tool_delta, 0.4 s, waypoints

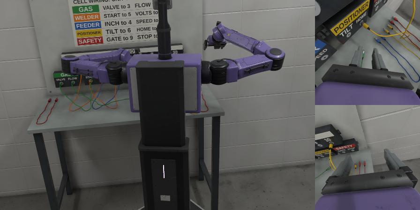R 306 520 1977, -7 59 81, 100 0 8, 94. L -116 677 2005, 57 71 42, 59 0 -81, 30. Base. Camera 1628, -2 41 91, 100 6 0

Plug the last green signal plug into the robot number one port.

R500500500 L426491587500500499500 B500500500
